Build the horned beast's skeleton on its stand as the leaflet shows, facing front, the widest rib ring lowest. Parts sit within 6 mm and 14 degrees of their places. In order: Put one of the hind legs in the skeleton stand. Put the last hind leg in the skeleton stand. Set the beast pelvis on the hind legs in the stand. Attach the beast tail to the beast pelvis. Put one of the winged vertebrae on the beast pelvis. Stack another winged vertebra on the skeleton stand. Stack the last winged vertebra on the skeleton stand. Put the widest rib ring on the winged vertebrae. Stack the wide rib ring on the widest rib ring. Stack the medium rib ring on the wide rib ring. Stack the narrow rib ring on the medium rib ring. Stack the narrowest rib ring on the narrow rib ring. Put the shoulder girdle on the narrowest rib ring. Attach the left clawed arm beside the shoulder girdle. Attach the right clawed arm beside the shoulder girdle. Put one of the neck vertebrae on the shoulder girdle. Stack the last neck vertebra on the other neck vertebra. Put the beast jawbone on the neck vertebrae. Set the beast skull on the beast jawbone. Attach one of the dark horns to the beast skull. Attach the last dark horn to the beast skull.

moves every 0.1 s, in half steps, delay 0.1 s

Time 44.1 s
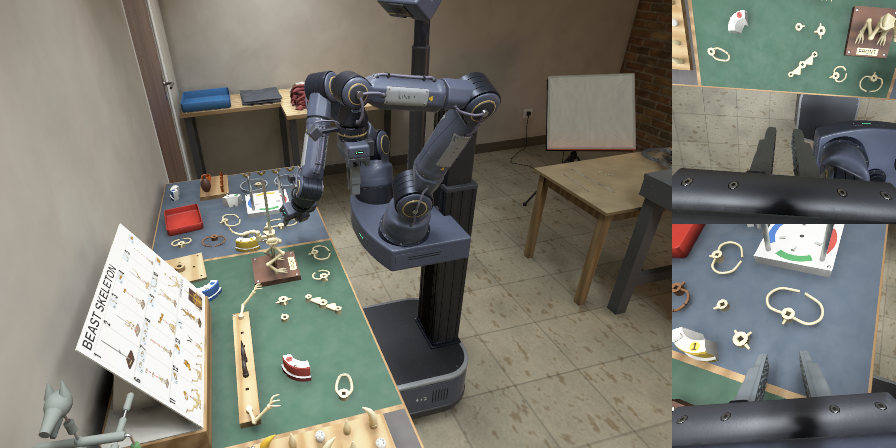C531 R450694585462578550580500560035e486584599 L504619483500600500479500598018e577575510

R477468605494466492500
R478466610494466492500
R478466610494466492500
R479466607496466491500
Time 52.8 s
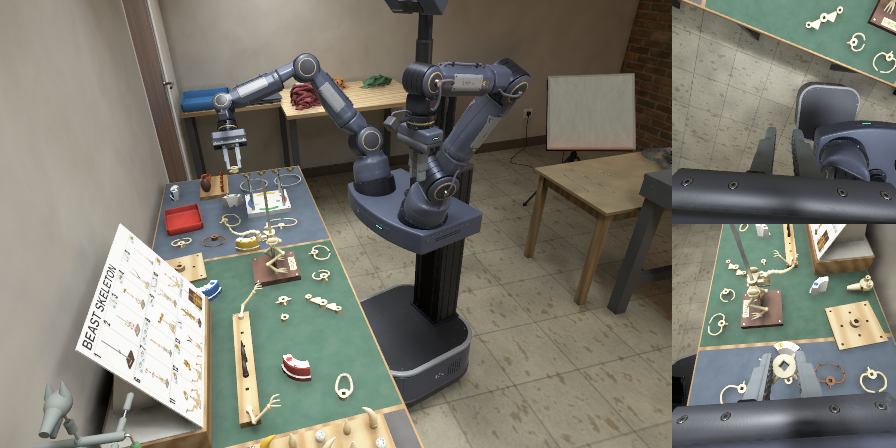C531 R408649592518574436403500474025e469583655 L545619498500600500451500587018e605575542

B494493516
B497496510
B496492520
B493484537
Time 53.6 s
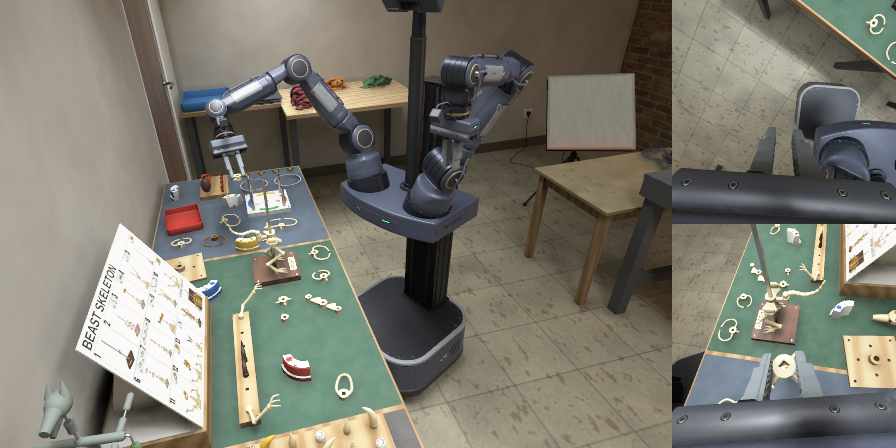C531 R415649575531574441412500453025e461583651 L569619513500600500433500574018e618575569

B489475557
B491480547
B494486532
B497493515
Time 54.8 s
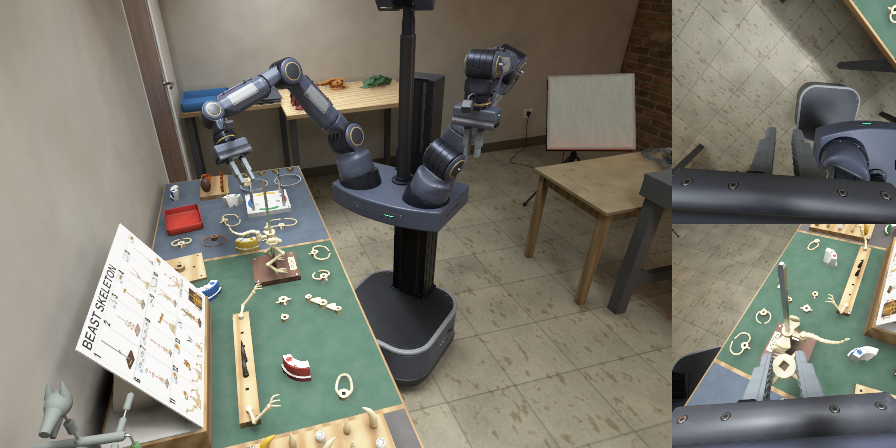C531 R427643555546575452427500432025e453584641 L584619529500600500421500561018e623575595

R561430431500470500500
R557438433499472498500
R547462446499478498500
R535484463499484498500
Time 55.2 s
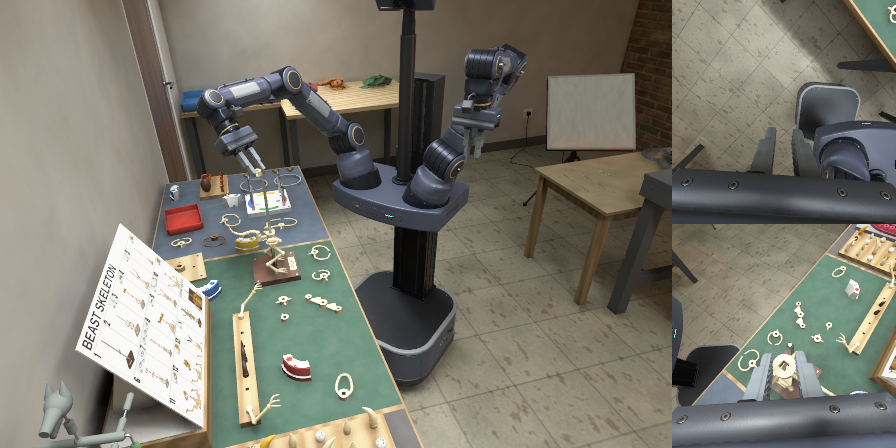C531 R439630540555575463443501418025e453588627 L584619528500600500421500561018e623575595

R519494483499492498500
hold
hold
R500500503
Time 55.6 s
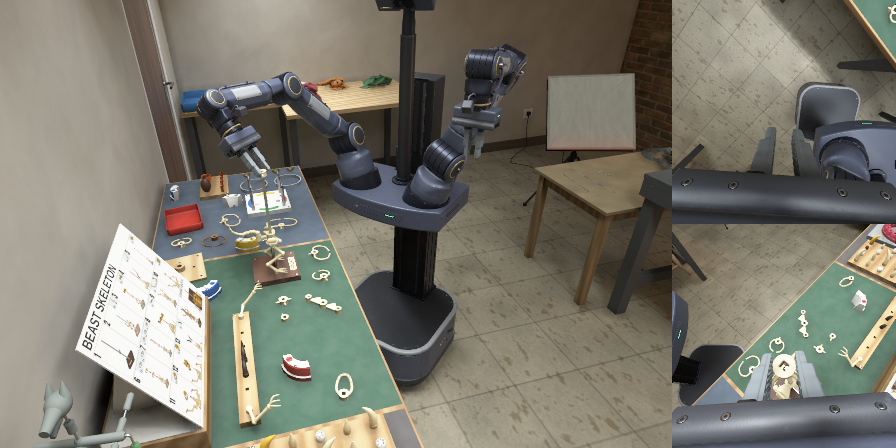C531 R443629537558574465448501415025e454592621 L584619528500600500421500561018e623575595

hold
R500504500498498501500
R500508497
R500514500
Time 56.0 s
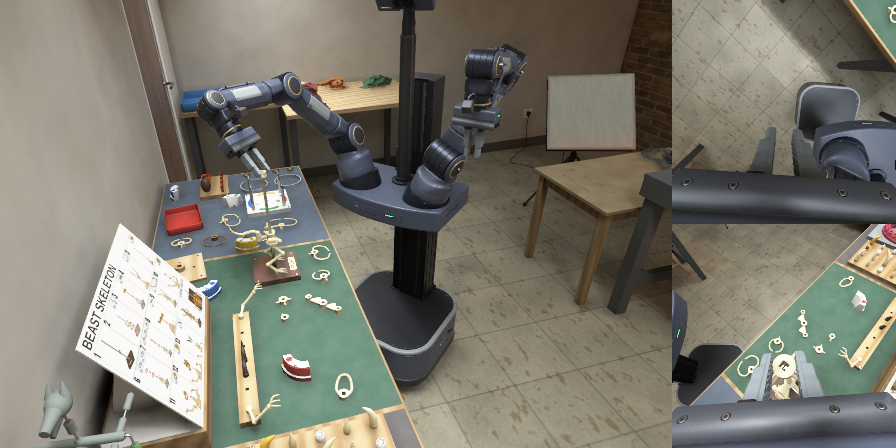C531 R443630536557574465448500414025e454592621 L584619528500600500421500561018e623575595

R500518503
R500512503
hold
hold
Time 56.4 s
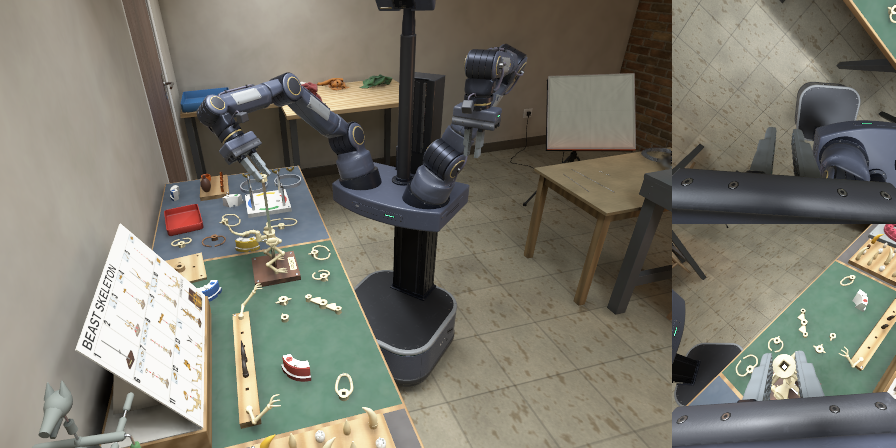C531 R443633536558574465448500414025e453592621 L584619529500600500421500561018e623575595

hold
R500530503
R500562503
R500578503
R500578503
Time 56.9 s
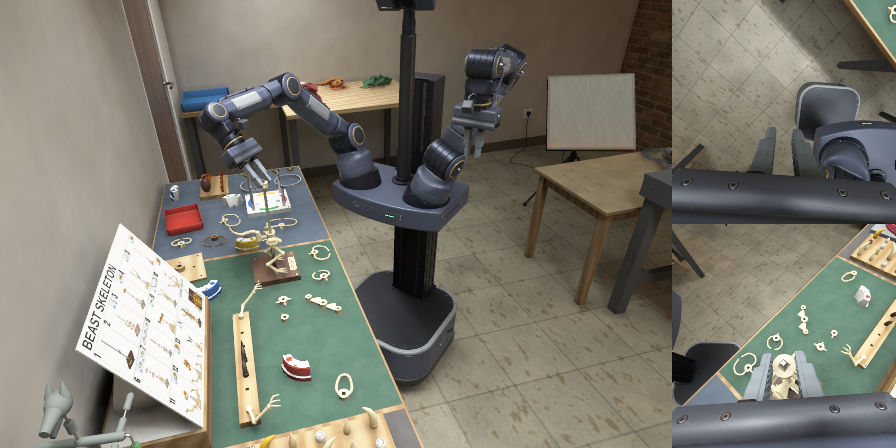C531 R443640536558574465448500414025e452593622 L584619528500600500421500561018e623575595

R500582503
R500582503e491516489
R500582503
R500582503
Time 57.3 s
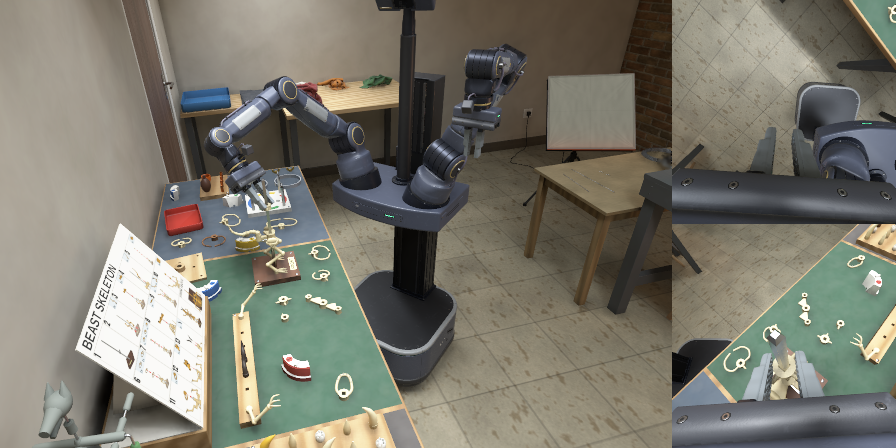C531 R443658536558574465448500414025e450595621 L584619528500600500421500561018e623575595

R500576503
R500562503
R500538503
R500512503
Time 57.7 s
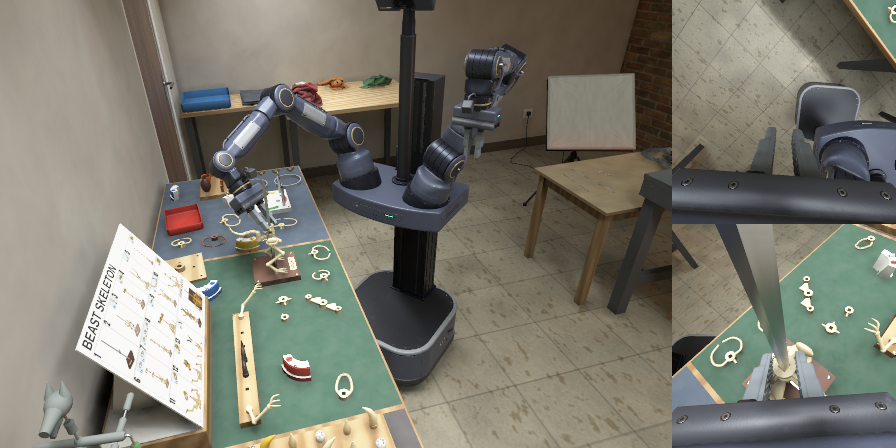C531 R443674536558574465448500414025e447601618 L584619528500600500421500561018e623575595

hold
hold
R500502503501500502510
R500502503501500502509
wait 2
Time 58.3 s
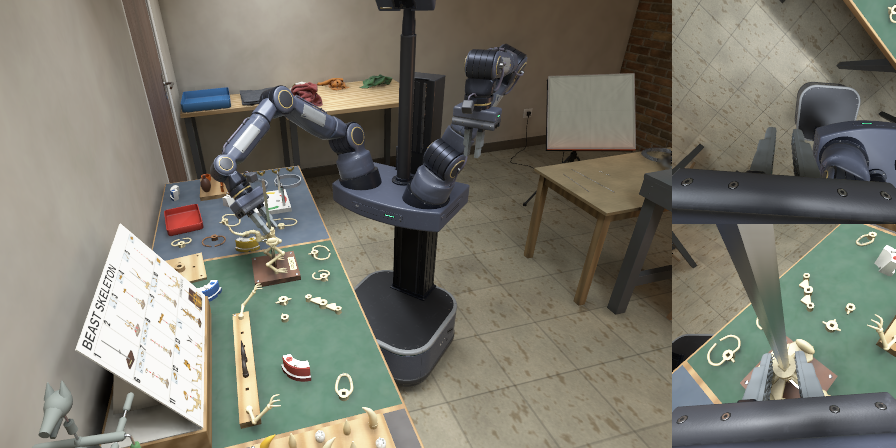C531 R443676536557574465448500415025e446601618 L585619528500600500421500561018e623575595

hold
hold
R501494502
R495486506
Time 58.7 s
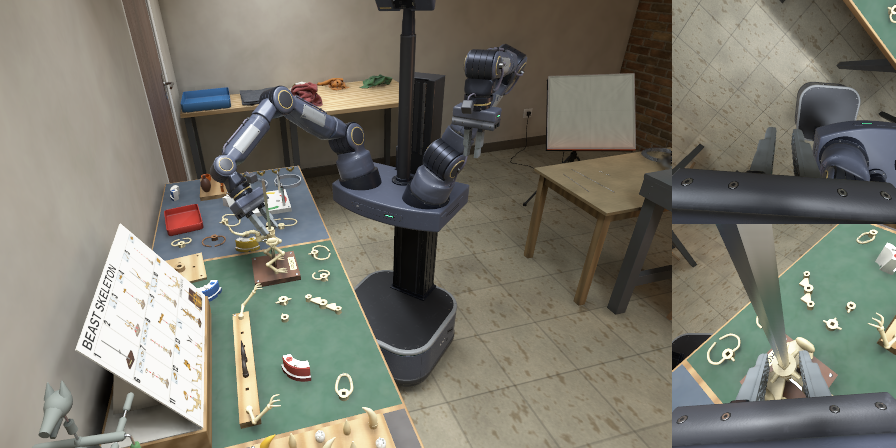C531 R443677536557574465448500415034e446601618 L584619528500600500421500561018e623575595

R485476514
R472458529501510502500
R470446543504522505500
R489462551506538508500
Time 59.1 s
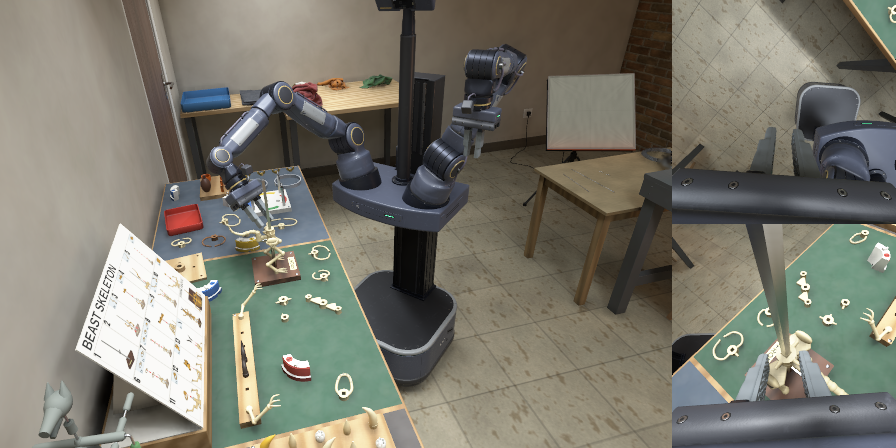C531 R438670541554575463443500418034e447598622 L584619528500600500421500561018e623575595

R513486553509550511500
R524498552511554511500
R526502553513556510500
R523504553513556507500
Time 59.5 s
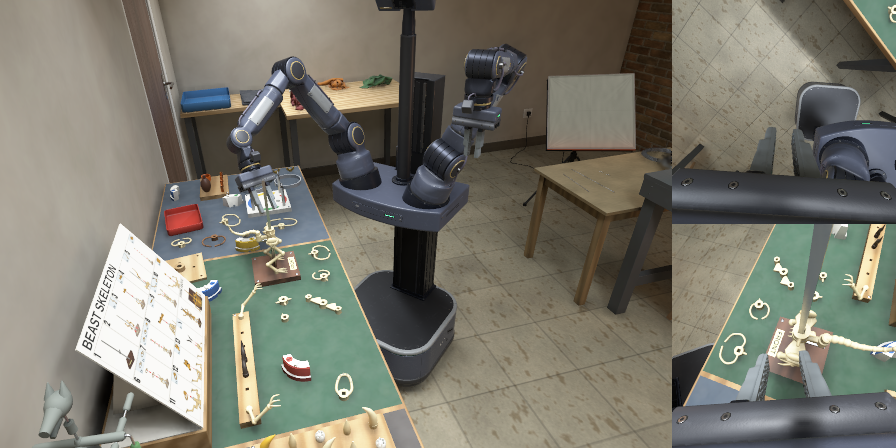C531 R441667552532582452417500444034e456583637 L585619529500600500421500561018e623575595

R523506553514556505500
R521510554512558503500
R518512554510560503500
R514518552508560501500
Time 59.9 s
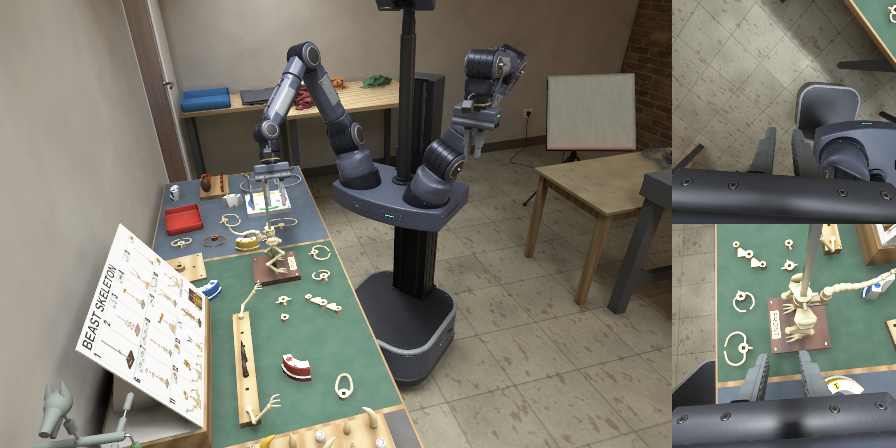C531 R445669563507587451401500485034e469573647 L584619528500600500421500561018e623575595

R510524550504560499500e547482512
R504528548502558499500e547484499
R500534546500558500500
R494542542494560502500
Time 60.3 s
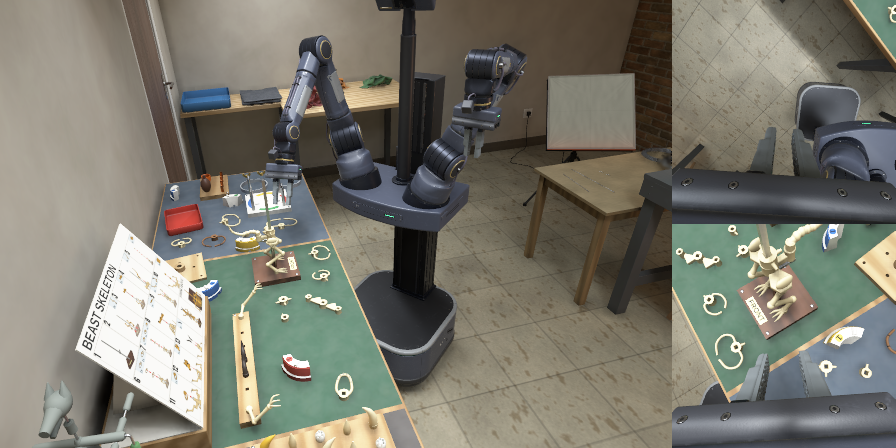C531 R447675574486588455404500529034e479569651 L584619529500600500421500561018e623575595

R489548539491560504500
R481552537489558509500
R473560533487556513500
R465564530487554515500
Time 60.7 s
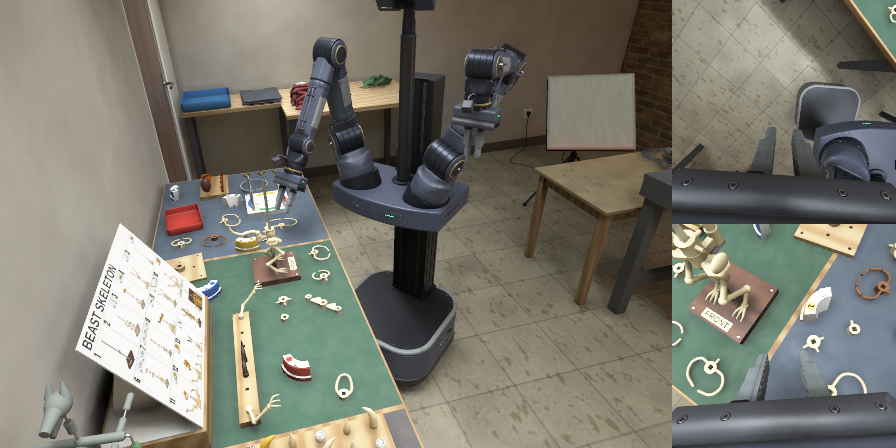C531 R444686582463584460426500568034e491568637 L585619528500600500421500561018e623575595

R459570529486552518500
R462564519489540516500
R469552509494524509500
R482530503498512504500
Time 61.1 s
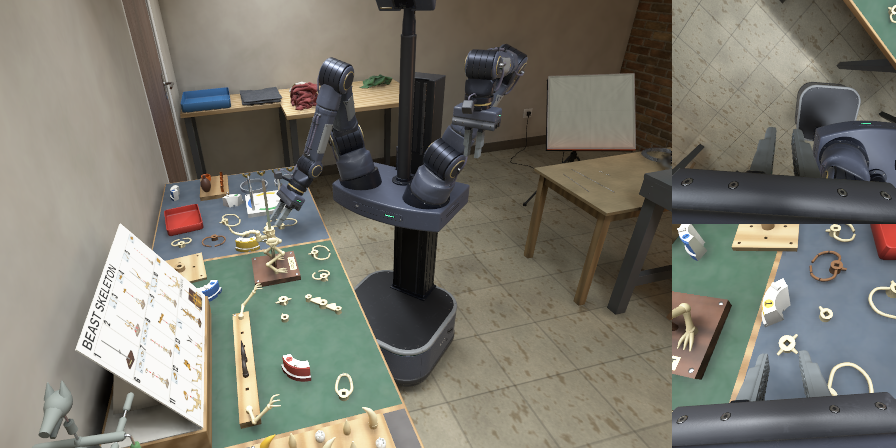C531 R436700586442575470453499588034e496581610 L585619528500600500421500561018e623575595

R494508502498504501500
R500498503
hold
R497502500
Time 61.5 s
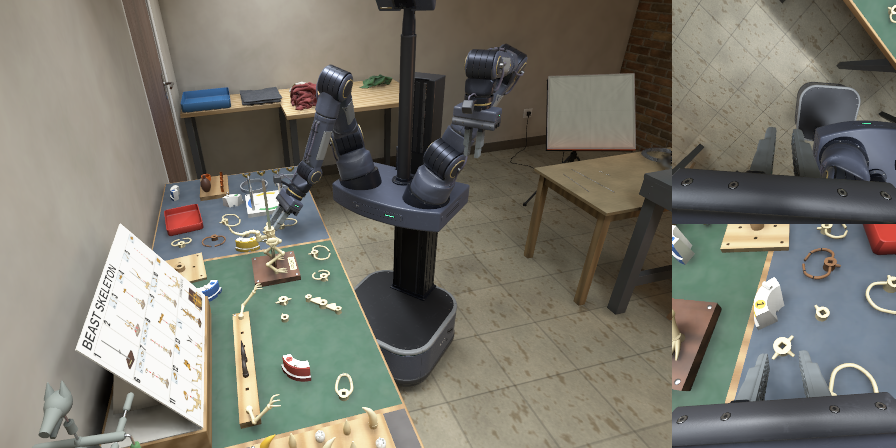C531 R434703587440574471456500590034e495585604 L585619528500600500421500561018e623575595

R484516492
R471532485499498498500
R467538483
R469536486
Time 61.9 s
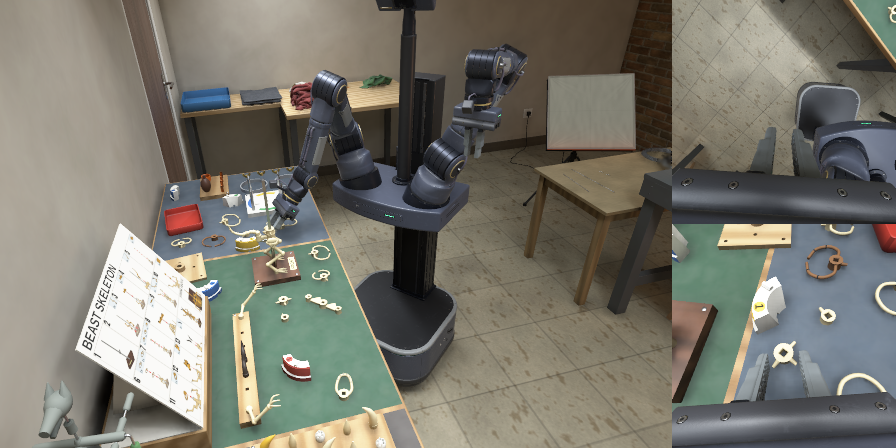C531 R430707584440575470456500590034e490588601 L585619528500600500421500561018e623575595

R481524492
R490510497500500500466
hold
hold
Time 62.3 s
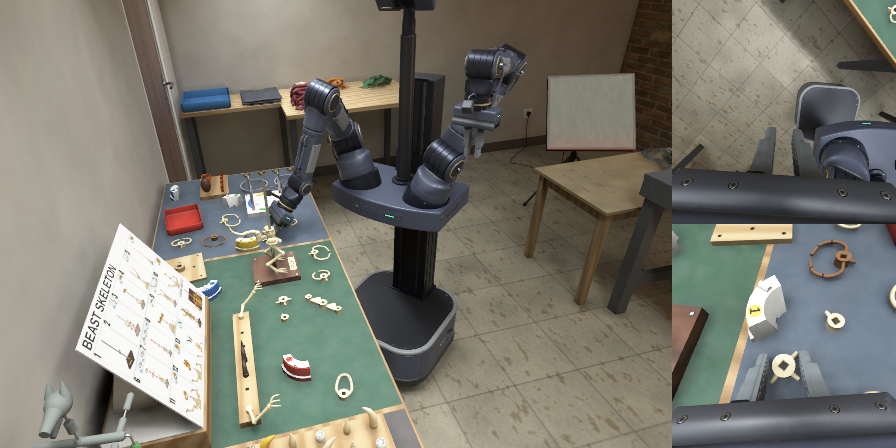C531 R426712582441575470456500590034e484593597 L584619528500600500421500561018e623575595

hold
hold
hold
R500492500500498500500
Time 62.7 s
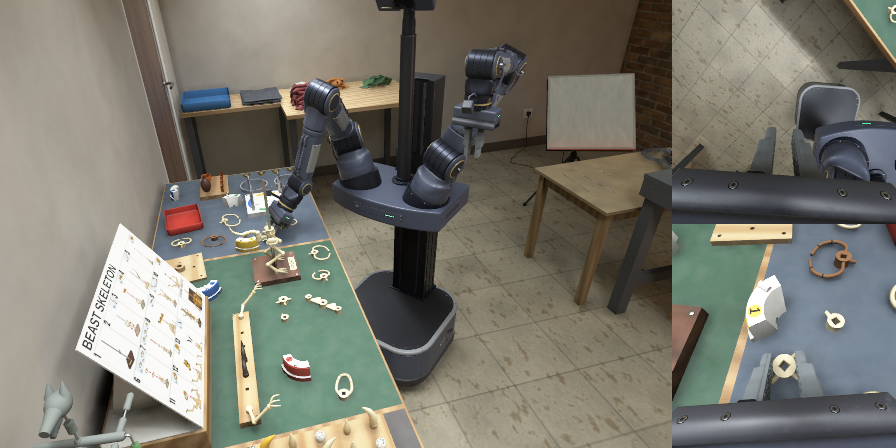C531 R426712582441575470456500590025e484593598 L584619528500600500421500561018e623575595

R502464496500492500500
R504434489500484500500
R508418474500468500500
R512416460500452500500
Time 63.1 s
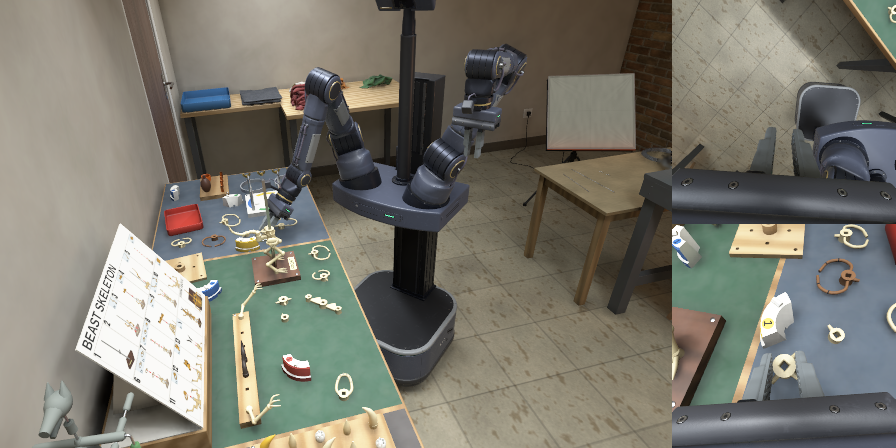C531 R427702580444575465447500585025e485586604 L585619528500600500421500561018e623575595

R513414455499442498500
R513420457499444498500
R509436468498456501500
R507454477498468501500
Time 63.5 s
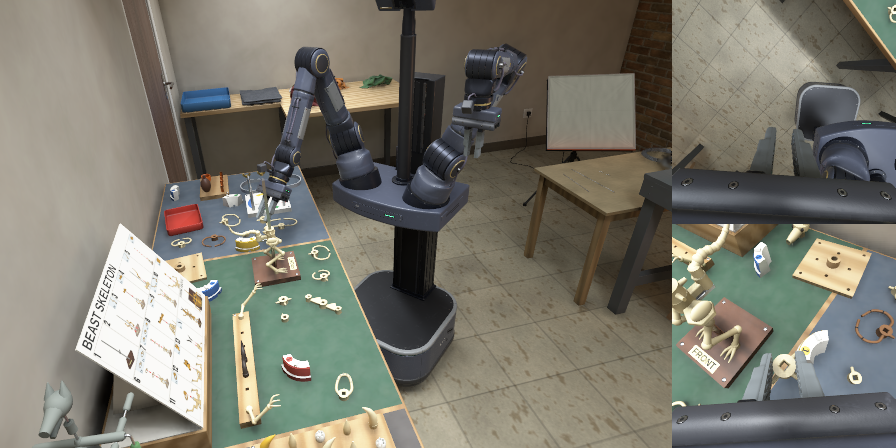C531 R429685570462575446418500557025e477574631 L584619529500600500421500561018e623575595

R508464481500474500500
R507464482499474498500
R507464482499476498500
R506464485500478500500
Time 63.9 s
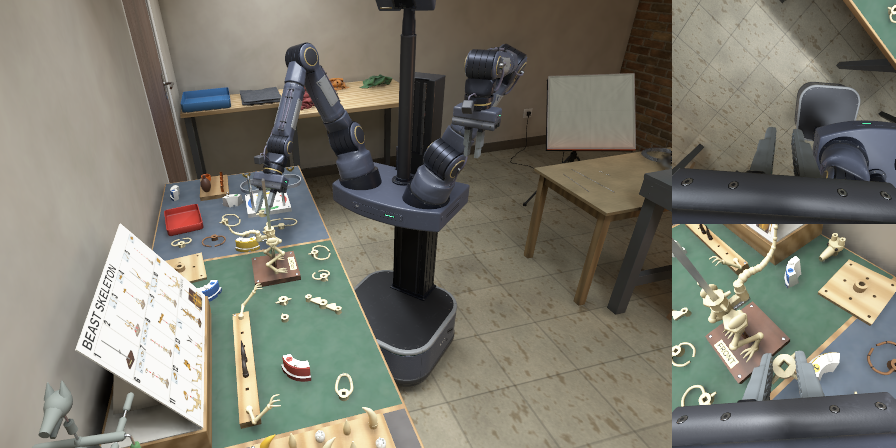C531 R430677566474575439408500540025e467574648 L584619528500600500421500561018e623575595

R508464484500476500500
R506466485500476500500
R506466485497478500500
R510460480499472498500e475518527
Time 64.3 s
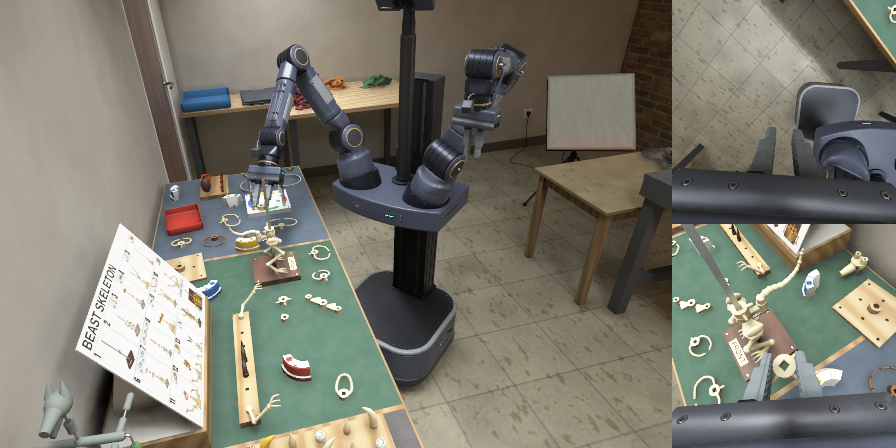C531 R431669563484575436403500523025e459578659 L584619529500600500421500561018e623575595

R513440470500458500500
R515422463500446500500
R513414465499442498500
R512412466499440498500
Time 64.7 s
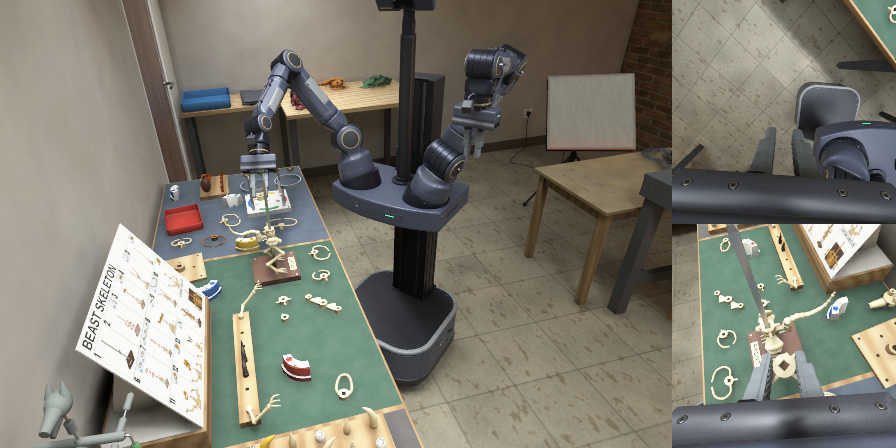C531 R434656556506575434400500491025e452583665 L584619529500600500421500561018e623575595

R510414470497440500500
R511420469499442498500
R513422465500442500500
R519432463500444500500
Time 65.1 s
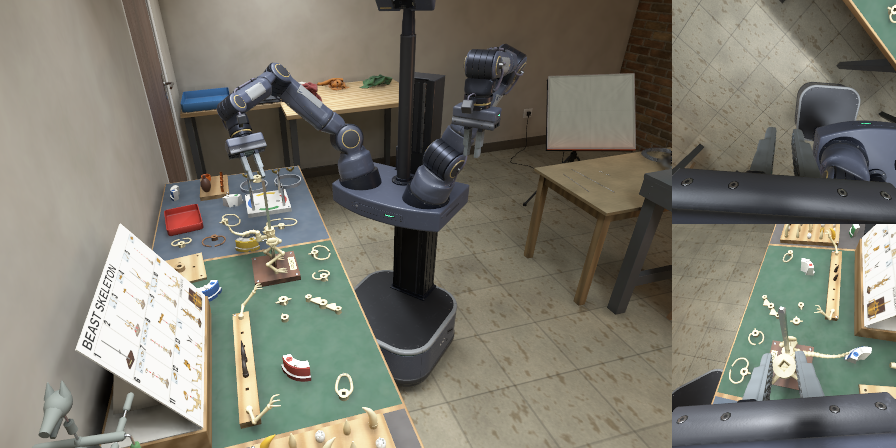C531 R435637549535574443415501448025e441592658 L584619529500600500421500561018e623575595

R527440457500444500500
R530462454500450500500
R528494464501464502500
R519512478500478500500
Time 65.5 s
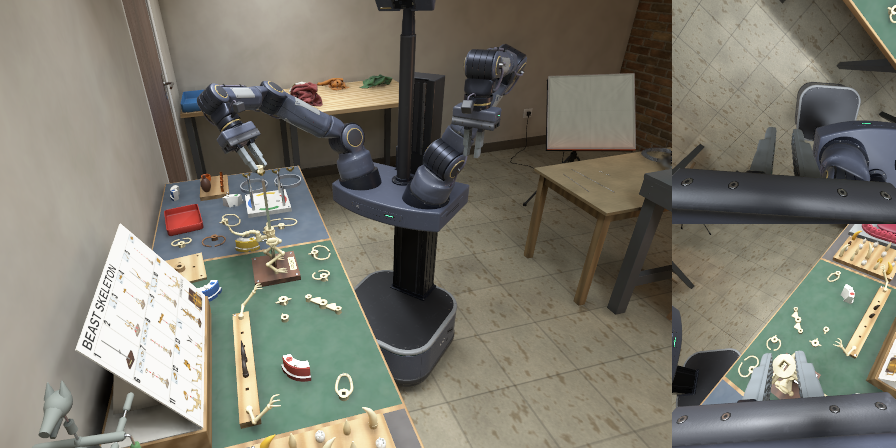C531 R441627539555574461442501419025e438602634 L584619528500600500421500561018e623575595

R510510493500490500500
hold
hold
hold
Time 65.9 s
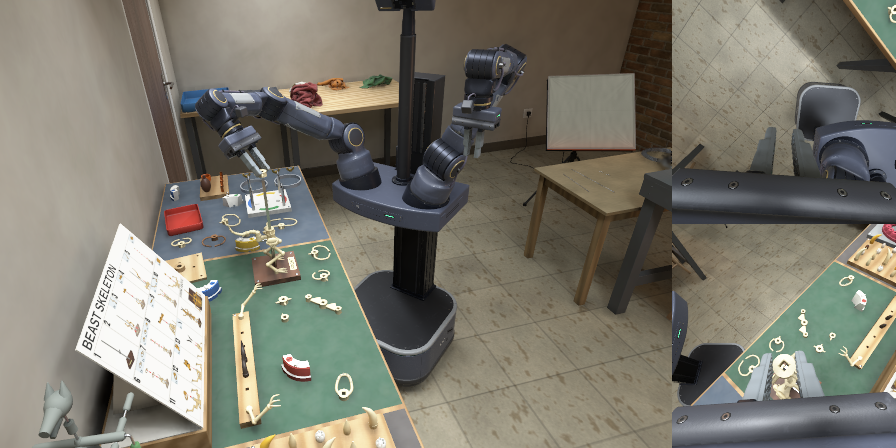C531 R443629537557575466448501415025e439605627 L584619529500600500421500561018e623575596

R498502501498502501500
R499506498
R500512500498500501500
R501520502
R501536502
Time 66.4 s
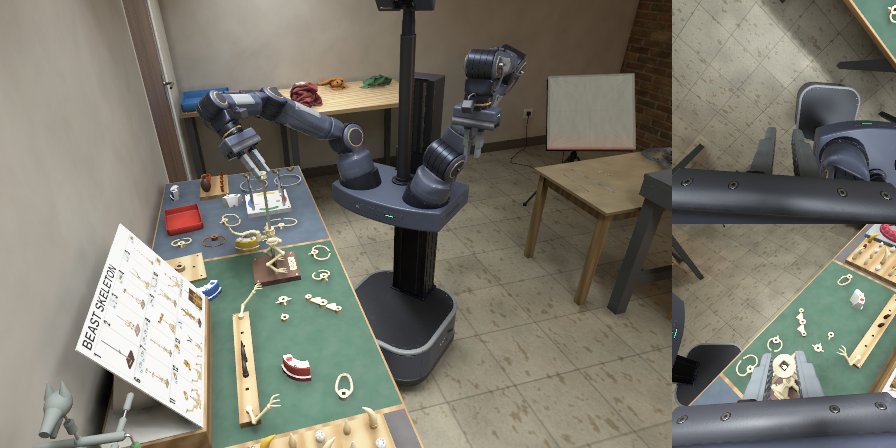C531 R442631536556575465447500415025e438605628 L584619528500600500421500561018e623575595

R500550503
R498566504
R500576503
R500580503
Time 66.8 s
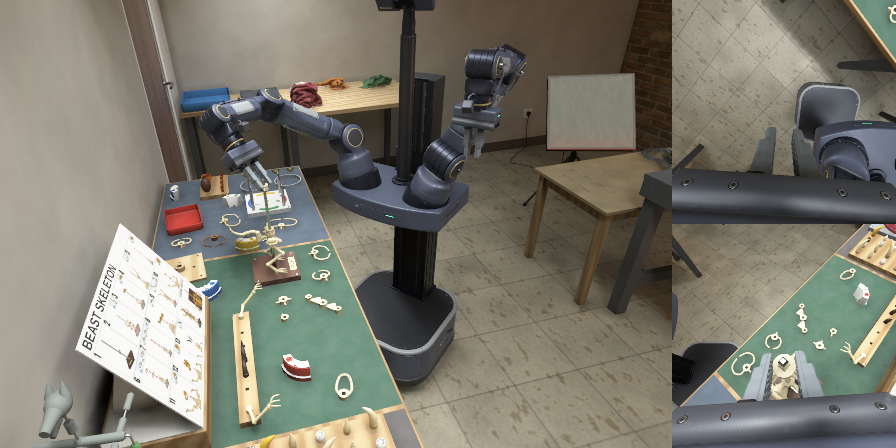C531 R443641536557574464447499415025e435608631 L584619528500600500421500561018e623575595

R498578504
R498580504
R498580504e480536503
R500572503
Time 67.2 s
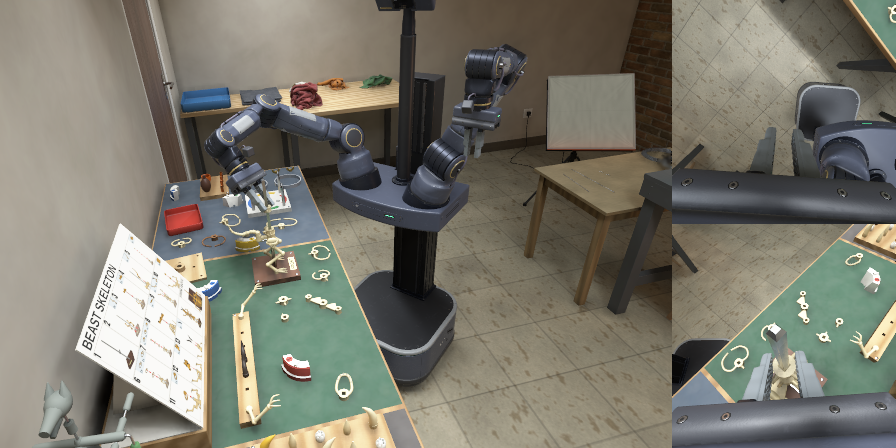C531 R443659536556574464447499415025e431613633 L584619528500600500421500561018e623575595

R500560503
R500536503
R500512503
hold
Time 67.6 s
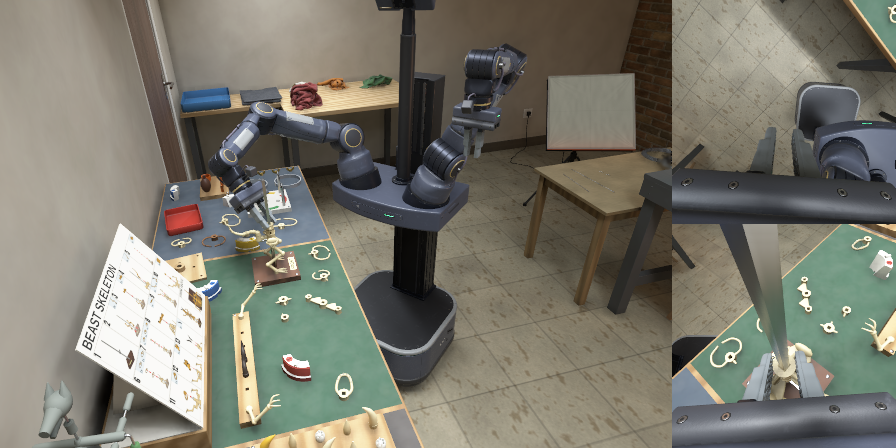C531 R443672536556574464447499415025e428619633 L584619528500600500421500561018e623575596

hold
R500500503500500500510
R500500503500500500509
hold
hold
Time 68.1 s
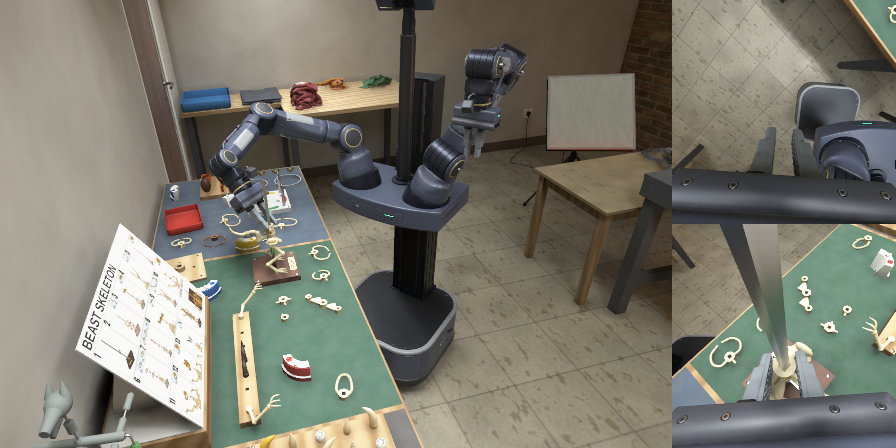C531 R443673536556575464447500415032e428619633 L584619528500600500421500561018e623575596

R496492505 L483512498497502502527
R489482509 L450534490492506506500
R484468525501502502500 L421550482489510509500
R480456550505506506500 L407560478487512510500
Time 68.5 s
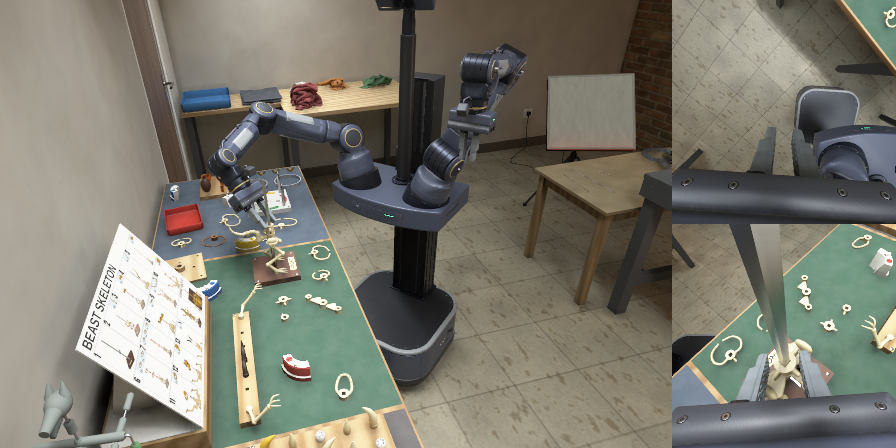C531 R441671537556575464447499415034e428619633 L579623527498600497422500563018e623574595

R481446575507510512500 L403564478487512513500
R489442594509514516500 L399566479487512513500
R496444606513516517500 L397566478487514513500
R498446610516518518500 L396566476487514515500
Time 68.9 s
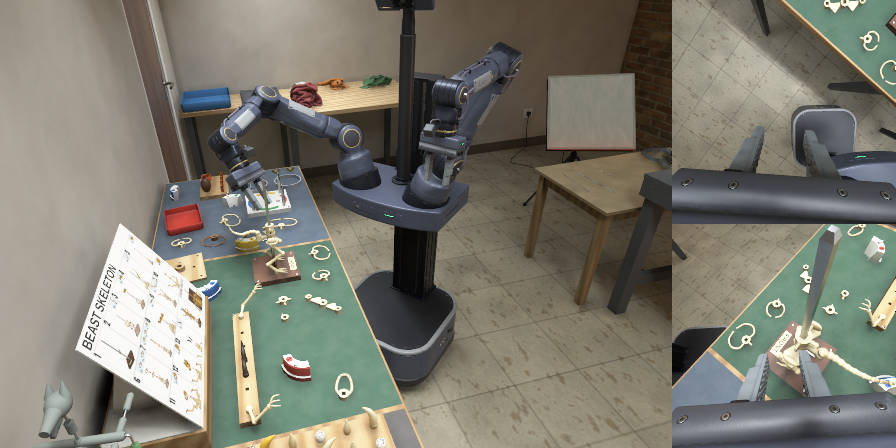C531 R437660552547580464441499419034e432605648 L558637522490599489428500569045e616572588

R499446611516518518500 L397566478487512515500
R499446611515516516500 L399564477487512515500
R500448608517516515500 L399564477488514514500
R501446613519518515500 L396566476488514514500
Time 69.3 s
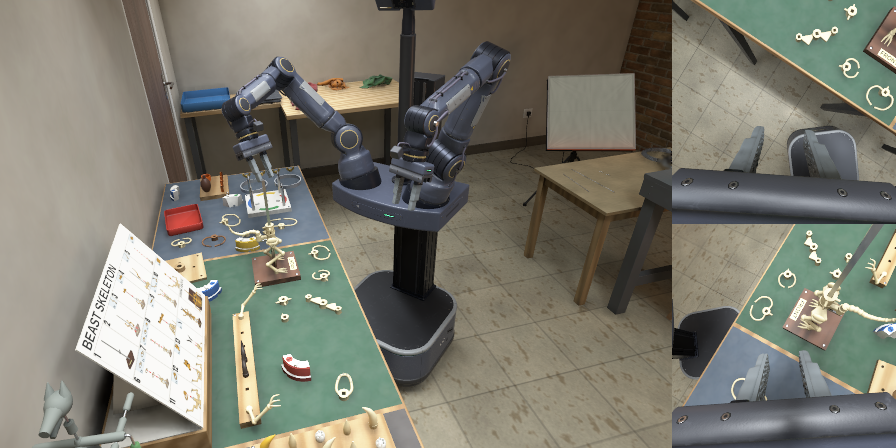C531 R437649576531590468431499428034e448586667 L535652517479596481435500576045e603570578

R501446610518516514500 L400564478487512515500
R501444613518516514500 L397564478488512517500
R501446613520516513500 L399562477489512516500
R501446613520518513500 L399564477489514516500
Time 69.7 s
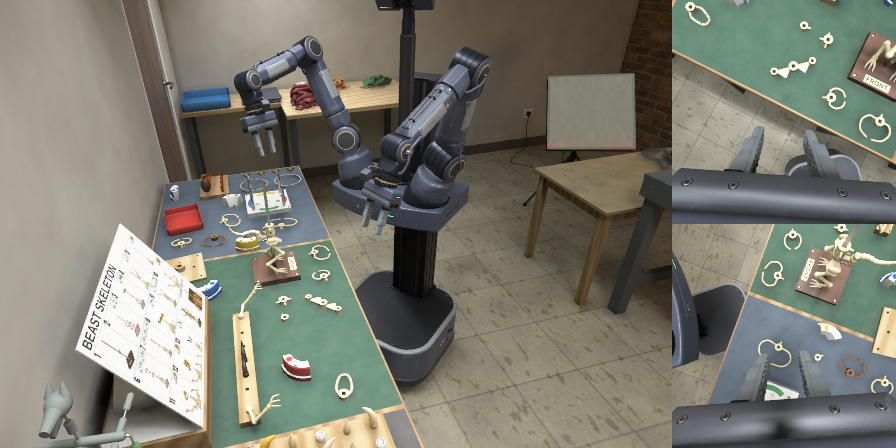C531 R437637600517596478421499438034e474572675 L512666512467591476443500582045e586571566

R500444616523518513500 L396566476489514516500
R502446612521516511500e597488476 L400562478491512517500
R501448607520516510500e581494474 L397562478491512517500
R502452594517514509500 L397562478491512517500
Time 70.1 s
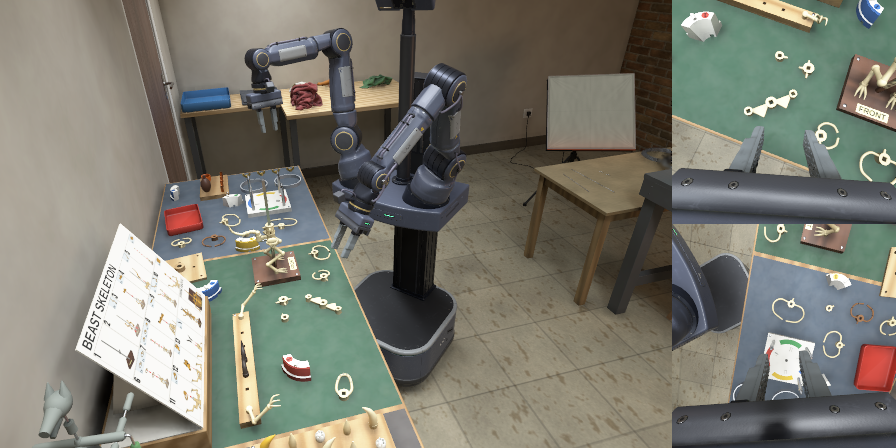C531 R436626625505599491414500450034e500566672 L490681507454585474451500587045e567579553

R501464570512510506500 L397564478491512517500
R500484533507504502500 L402564477492512516500
L414558480493510513500
L437548483494506509500
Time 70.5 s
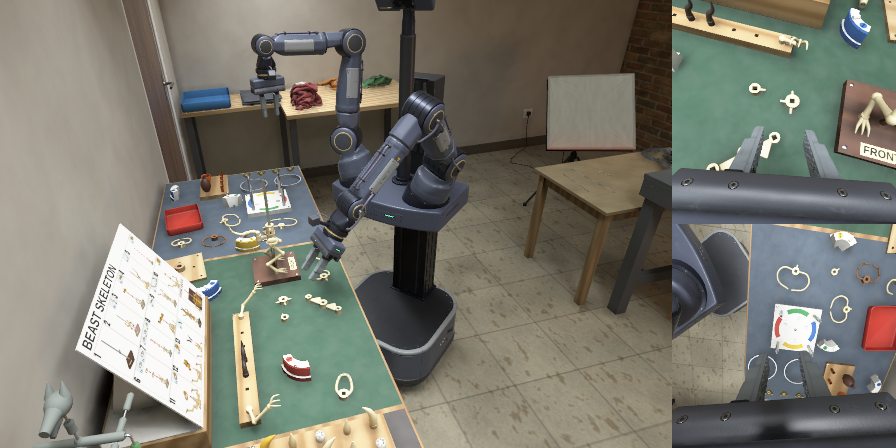C531 R437619639500600500410500456034e509566669 L467695503442578474459500591045e552595542

L463530488496504505500
L485512494
hold
hold
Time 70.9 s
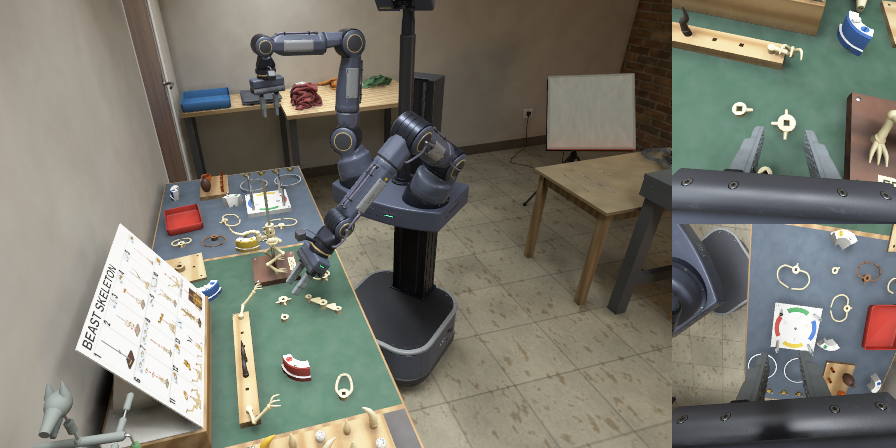C531 R436619639500600500410500456034e509566669 L458703500438574474462501593045e546604537

hold
hold
R503498500
L504498499
R503498500
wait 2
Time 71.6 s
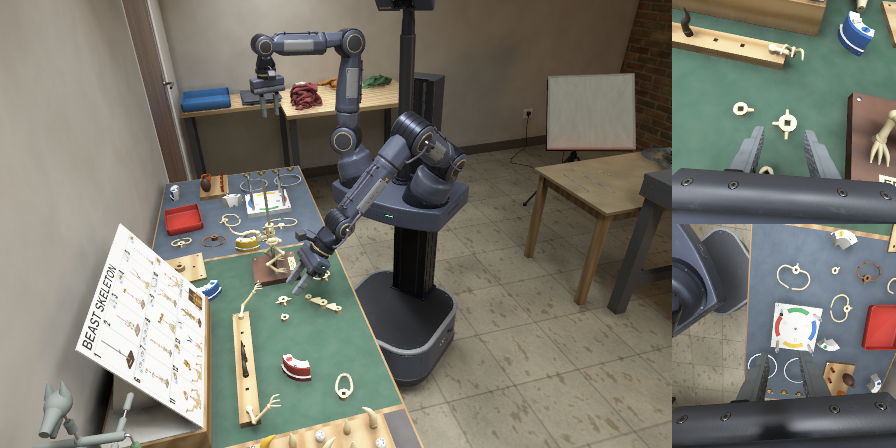C531 R437619639500600500410500456034e509566669 L458703500438574474462501593045e546604537

L486516495501496502500
L471534489503494500500
L465540487
L470534487500498500500
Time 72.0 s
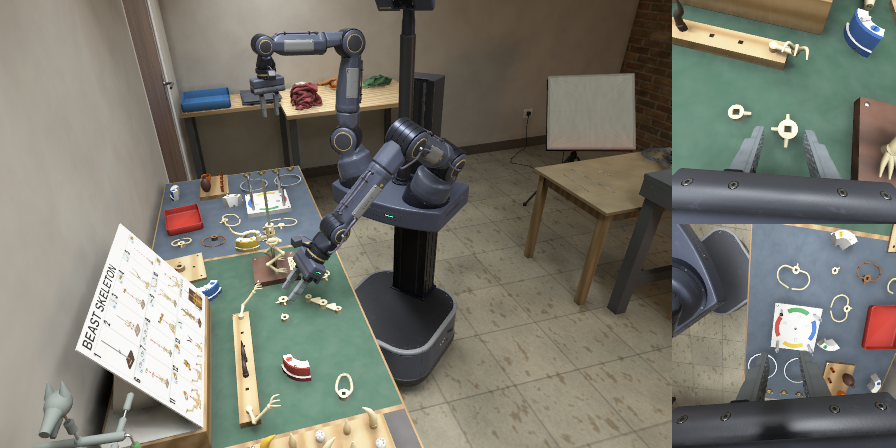C531 R436619639500600500410500456034e509566669 L454708498439575474460499592045e542608537

L482522493
L493508498498500501460
L497500500498500501460
L500498500500500500460
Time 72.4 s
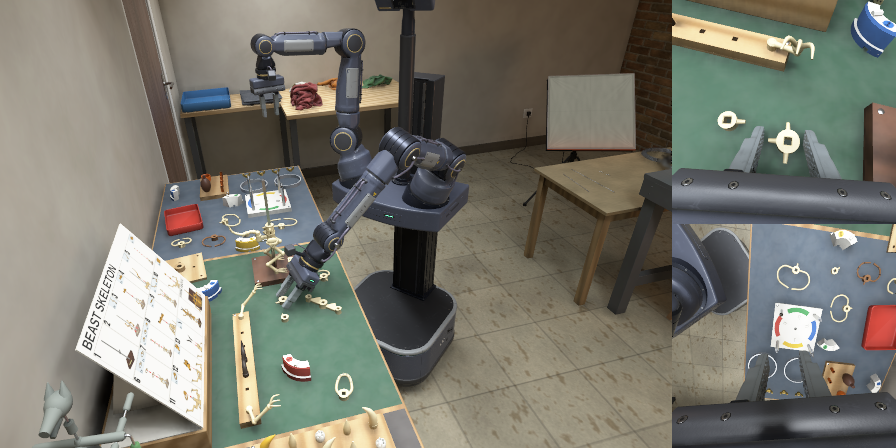C531 R437619639500600500410500456034e509566669 L450712497439574473460500592045e538614536

hold
hold
L503498500500500500466
L506494501
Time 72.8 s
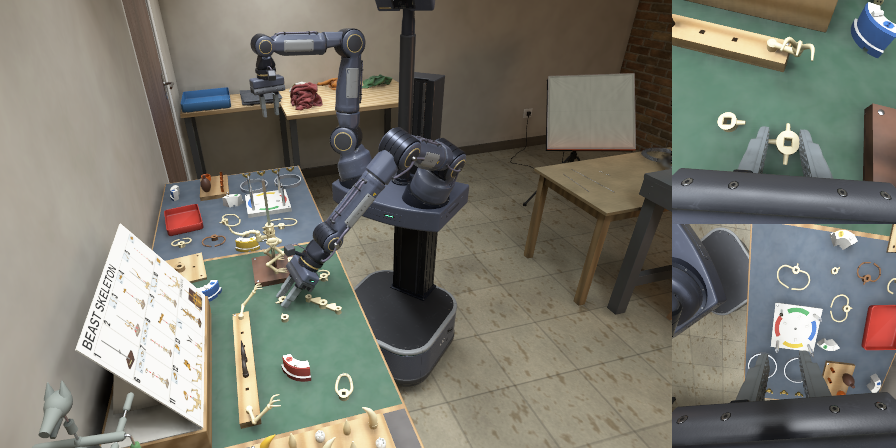C531 R437619639500600500410500456034e509566669 L450712497439575473460500592034e538614536

L517466502500502500500
L531436504498504501500
L556418505500508500500
L579414505500510500500
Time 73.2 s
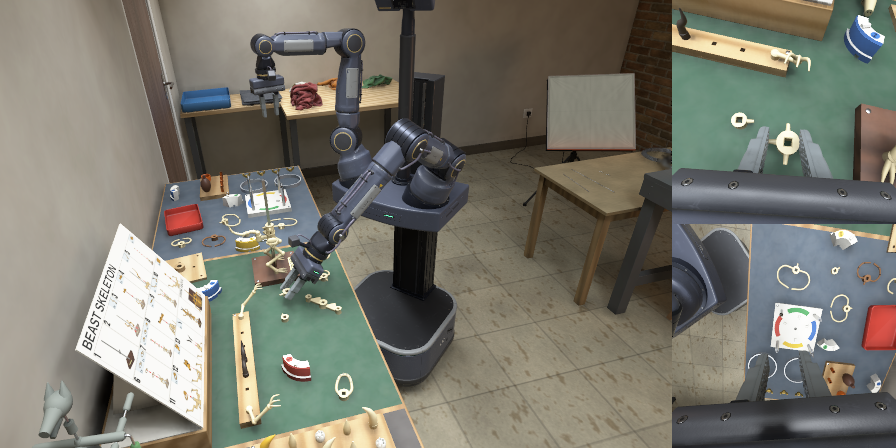C531 R436619639500600500410500456034e509566669 L455703497438574474462500592034e543609536

L592414505500512500500
L594418508502514499500
L598418506502514499500
L598420506500514500500
